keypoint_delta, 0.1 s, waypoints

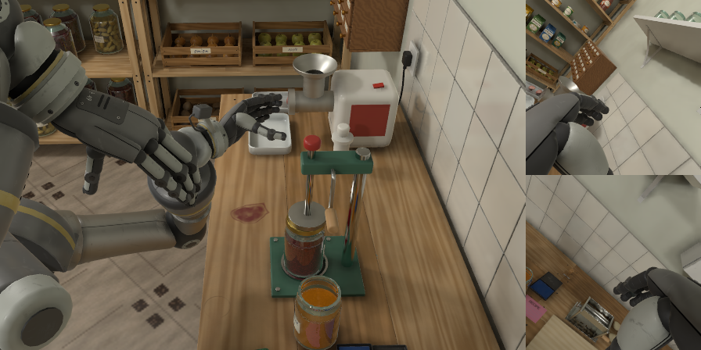R -123 330 383, 0 100 0, 100 0 1, 81, tips 13 -10 103, 18 89 104, 3 90 105, -11 90 102, -24 88 86. L 27 491 749, 100 7 3, 3 0 -100, 81, tips 13 18 99, 17 -97 99, 4 -98 100, -11 -98 98, -24 -95 80. Camera 947, -1 64 77, 100 1 0

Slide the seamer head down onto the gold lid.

done
